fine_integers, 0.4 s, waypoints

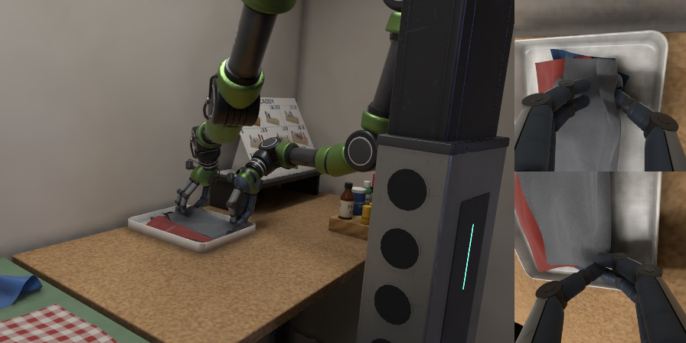R 486 -96 845, 1 36 -93, 11 -93 -36, 0, tips 0 -3 141, 12 3 143, -12 6 145. L 659 -57 844, 25 34 -90, 12 -94 -32, 24, tips 0 21 145, 12 -20 146, -12 -20 147. Base. Camera -419 752 1226, 69 -70 -19, -71 -71 6
48563,-9567,84476,-27692,-1453,-417,0,0,-292,14134,1152,281,14328,-1152,633,14487,65853,-5744,84423,-27699,-1065,-3858,2357,0,2074,14545,1151,-1994,14648,-1151,-1992,14664,0,0,0

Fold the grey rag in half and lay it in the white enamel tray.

48564,-9584,84474,-27690,-1454,-419,51,0,858,13516,1151,-444,13985,-1152,-645,13886,66467,-5749,84366,-28029,-1136,-3528,2735,0,2278,14546,1152,-2198,14649,-1151,-2107,14663,-3,1,1
